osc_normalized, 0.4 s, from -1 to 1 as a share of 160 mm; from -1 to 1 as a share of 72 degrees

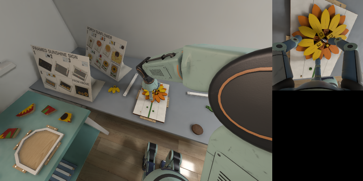R 423 244 50, 21 -18 -96, -27 -96 12, 86, tips 0 -57 147, 36 21 146, -47 28 146. Base. Camera 58 233 574, 53 18 -83, 32 -95 0

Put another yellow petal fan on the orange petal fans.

[0.000, 0.000, 0.000, 0.000, 0.000, 0.000, -0.46, 0.000, -0.056, 0.000, 0.093, 0.055, 0.006, -0.051, 0.035, 0.003, 0.000, 0.000, 0.000]
